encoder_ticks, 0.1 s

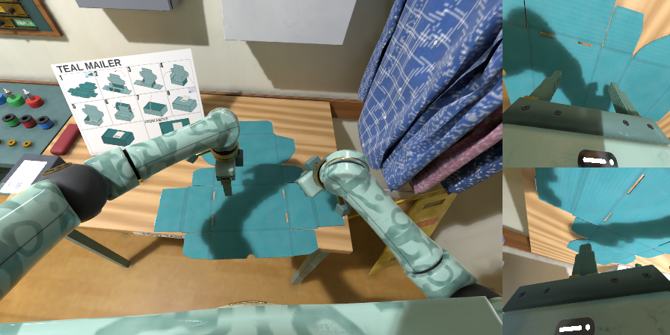R joints 13 24 -30 114 40 -94 28, 456 -173 920, 54 10 -83, -53 81 -24, 0. L joints 58 10 -75 68 86 -102 -3, 482 45 883, 1 1 -100, 100 -1 1, 88. Torso joints 430. Base. Camera 110 -4 1457, 58 -3 -82, -5 -100 0
2194,2327,1705,3350,2506,983,2372,0,2711,2158,1194,2826,3025,892,2011,88,430,0,0,2048

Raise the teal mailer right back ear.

2264,2250,1753,3228,2576,828,2493,0,2711,2158,1194,2827,3026,891,2012,88,429,0,0,2048
